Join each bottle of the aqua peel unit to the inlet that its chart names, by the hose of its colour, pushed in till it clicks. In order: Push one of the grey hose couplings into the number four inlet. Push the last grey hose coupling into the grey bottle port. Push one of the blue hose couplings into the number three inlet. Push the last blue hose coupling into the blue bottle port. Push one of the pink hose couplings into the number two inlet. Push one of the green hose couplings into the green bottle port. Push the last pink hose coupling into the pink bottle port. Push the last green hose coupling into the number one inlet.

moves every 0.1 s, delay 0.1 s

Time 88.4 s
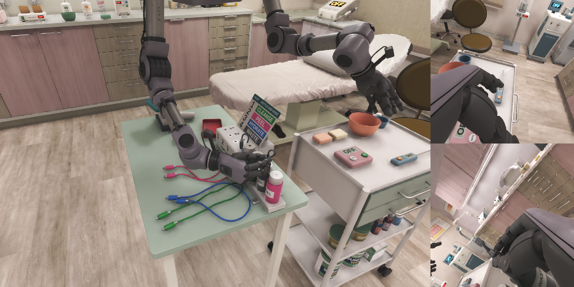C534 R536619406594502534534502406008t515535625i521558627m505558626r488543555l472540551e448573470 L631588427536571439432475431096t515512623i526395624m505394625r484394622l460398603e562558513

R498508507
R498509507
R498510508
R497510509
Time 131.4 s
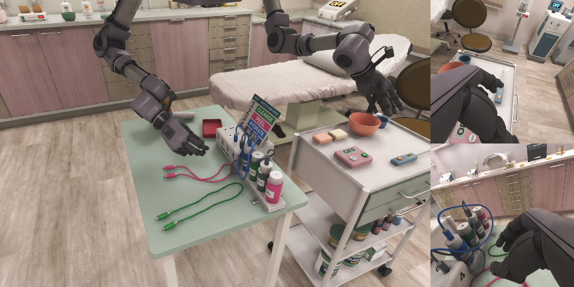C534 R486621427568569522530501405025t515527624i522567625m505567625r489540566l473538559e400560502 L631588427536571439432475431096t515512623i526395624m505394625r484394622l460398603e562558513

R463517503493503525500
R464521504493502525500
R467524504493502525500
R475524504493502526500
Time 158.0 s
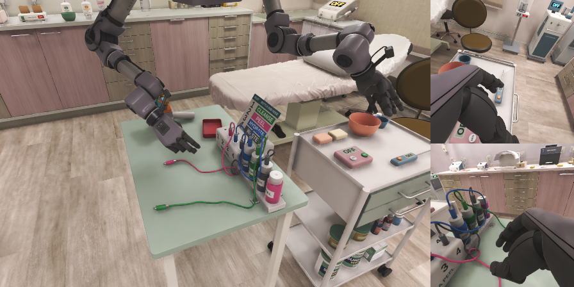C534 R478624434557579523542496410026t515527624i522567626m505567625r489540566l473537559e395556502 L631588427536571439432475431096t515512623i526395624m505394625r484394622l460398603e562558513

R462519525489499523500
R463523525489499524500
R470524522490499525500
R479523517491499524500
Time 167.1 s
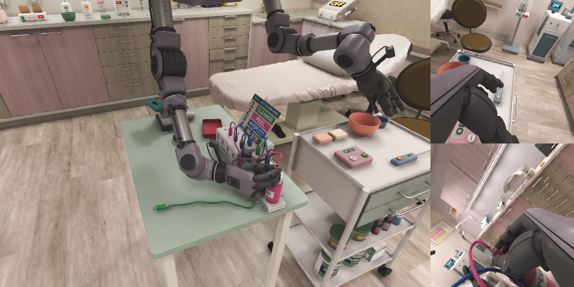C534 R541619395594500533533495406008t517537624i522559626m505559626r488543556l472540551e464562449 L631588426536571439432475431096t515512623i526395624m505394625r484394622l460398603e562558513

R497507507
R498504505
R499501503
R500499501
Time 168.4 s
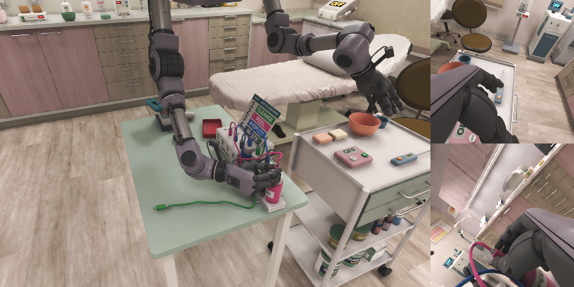C534 R541618395594501534534496406012t515534624i522561627m505561627r488543556l472540551e461564452 L631588427536571439432475431096t515512623i526395624m505394625r484394622l460398603e562558513

R494499498t500498499i500502499m500502499
R489497497500500501500t500494500i501506499m500505499r500499503l500499502
R480496495498500505500t500492501i501507499m500507499r500498506l500499504
R471495495497501511500t500494501i500504500m500504500r500497507l500499504
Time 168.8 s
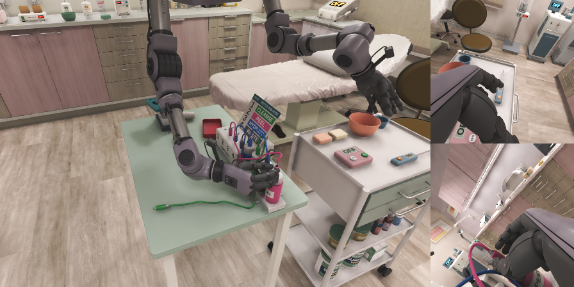C534 R537618394594503534534497406019t515531624i522565626m505565626r488542557l472540552e455567456 L631588427536571439432475431096t515512623i526395624m505394625r484394622l460398603e562558513

R461496494496502517500i500501500m500501500r500499506l500499505
R452497495494502522500i500499500r500500504l500499504
R448498496492502524500r500500503l500499504
R450500497492502524500
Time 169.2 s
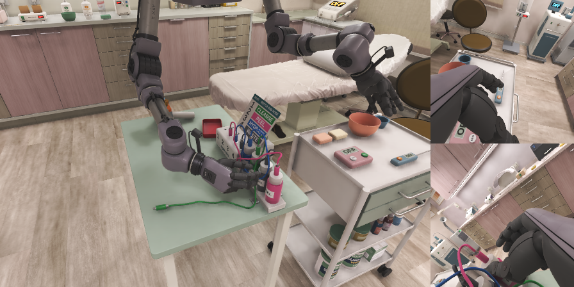C534 R521618392591527531533499406026t515527624i522567626m505567625r489540564l473539557e438570465 L631588427536571439432475431096t515512623i526395624m505394625r484394622l460398603e562558513

R451503498493502524500r500500501
R451505499493502524500
R452508500493502524500
R452511501493502524500
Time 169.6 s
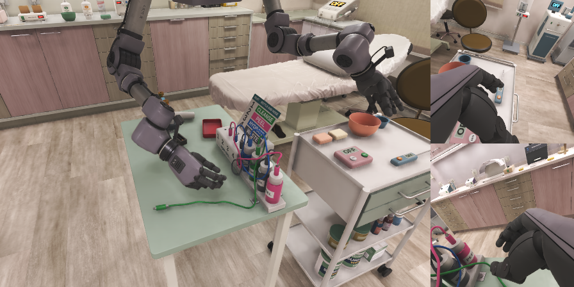C534 R498620391575562524530500405025t515527624i522567626m505567625r489540566l473538559e420567473 L631588427536571439432475431096t515512623i526395624m505394625r484394622l460398603e562558513

R453513502493502524500
R452515503493502525500
R454519503493501525500
R457522503493501525500
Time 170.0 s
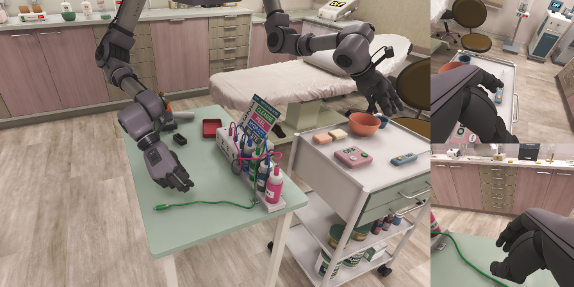C534 R476626391548587514527500404025t515527624i522567626m505567625r489540566l473538559e410564479 L631588427536571439432475431096t515512623i526395624m505394625r484394622l460398603e562558513

R464523503493502525500
R473524503493503525500
R486521502495502521500
R495516502496501516500
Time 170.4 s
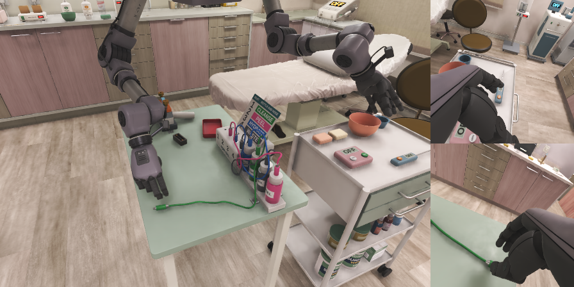C534 R459635392514599503525500403025t515527624i522567626m505567625r489540566l473538559e412567485 L631588427536571439432475431096t515512623i526395624m505394625r484394622l460398603e562558513

R498510501497501510500
hold
hold
hold
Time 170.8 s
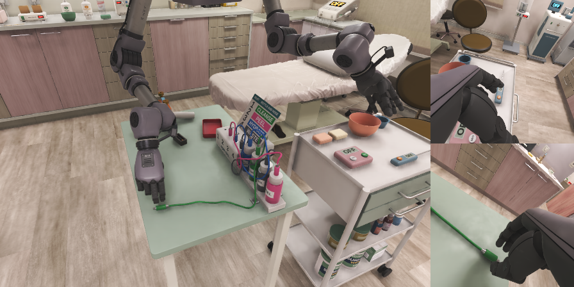C534 R457640392498600499523499403025t515527624i522567626m505567625r489540566l473538559e419570488 L631588427536571439432475431096t515512623i526395624m505394625r484394622l460398603e562558513

R503508496
R505516493501501500500
R506519493
R503519495
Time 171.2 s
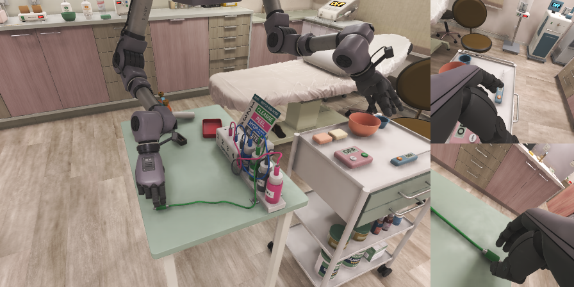C534 R458643391498600499523500403025t515527624i522567626m505567625r489540566l473538559e422572486 L631588427536571439432475431096t515512623i526395624m505394625r484394622l460398603e562558513

R501516497
R501511498
hold
R500502500
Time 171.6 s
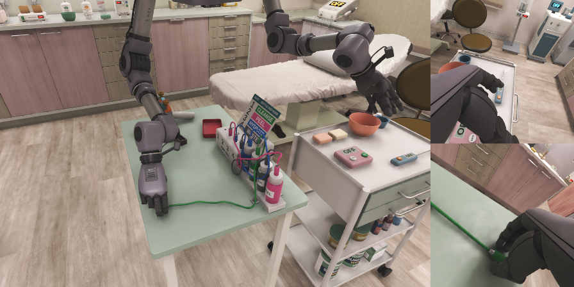C534 R459650389498600500522500403026t515526624i522566625m505567625r489540566l473538559e427573484 L631588427536571439432475431096t515512623i526395624m505394625r484394622l460398603e562558513

R500502501t500501500
hold
Rt500503500i500498500m500498500
Rt500506500i500495500m500495500
Rm500495500
Rt500507500i499494500m500495500
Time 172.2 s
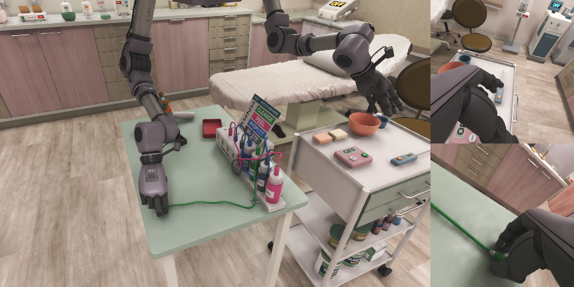C534 R459650389498600500522500403022t515527625i522563626m505564626r489540566l473538559e427573484 L631588427536571439432475431096t515512623i526395624m505394625r484394622l460398603e562558513

Rt501508499i499495500m500494500
Rt501508499i499494500m500495500
R499502500499501500500t501509499i499494500m500494500
Ri499494499m500494499
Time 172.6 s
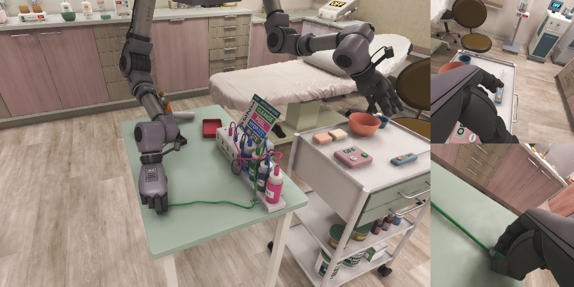C534 R459650389498600500522500403013t515530625i521558626m505558626r489540566l473538559e427573484 L631588427536571439432475431096t515512623i526395624m505394625r484394622l460398603e562558513

Rt501510497m500496498
R500503501t503525491i499489495m500490494r500500498l500500498
Rt505538482i499483492m500485491r500500497
Rt505541479i498481490m500483490l500500498
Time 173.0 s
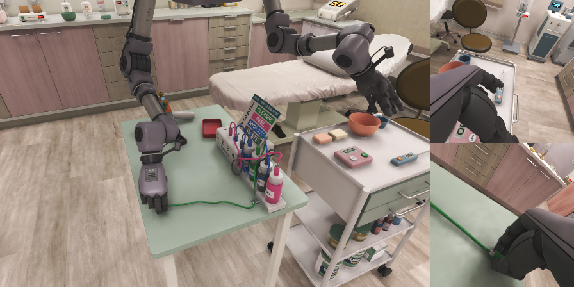C534 R459650389498600499522500402009t515531625i521556626m505555625r489540565l473538558e428573484 L631588427536571439432475431096t515512623i526395624m505394625r484394622l460398603e562558513

Ri498479490m500482490r500500497l500500498
Rr500500497l500500498
Rt506539480l500500498
Rr500500497l500500498
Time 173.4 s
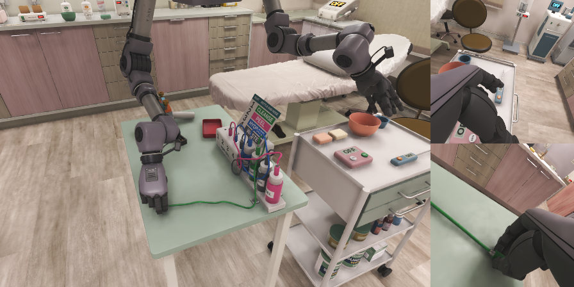C534 R459650389498600499522500402008t514533624i521556625m505556625r489540561l473538555e428573484 L631588427536571439432475431096t515512623i526395624m505394625r484394622l460398603e562558513

hold
R500501501r500501497l500501498
R500495501
R501488503500500499500
R503478509502499495500r500501498l500501498
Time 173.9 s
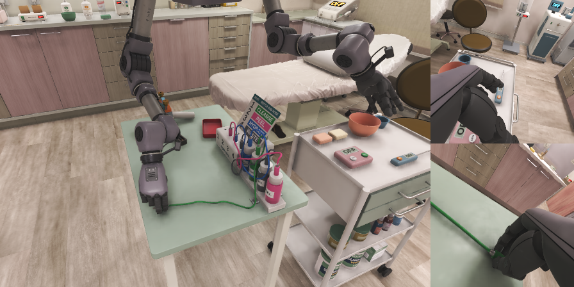C534 R459649389498600499522500402008t514533624i521556626m505556625r488541558l473539553e427573485 L631588427536571439432475431096t515512623i526395624m505394625r484394622l460398603e562558513

R506472518505498489500
R511469530507497483500
R517470541508496478500
R520475548509495475500
